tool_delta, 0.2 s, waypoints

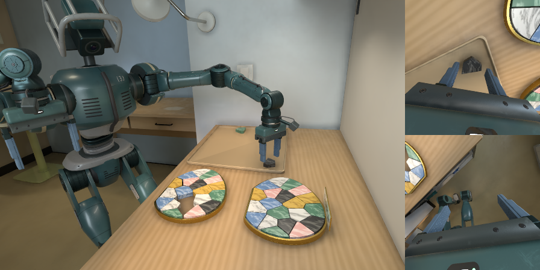R -381 215 523, 0 100 0, -71 0 -70, 110. L 221 399 810, -1 100 0, -85 0 -53, 60. Base. Camera 444, -2 35 94, 100 7 0

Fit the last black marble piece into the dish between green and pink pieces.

R500500500 L499501512
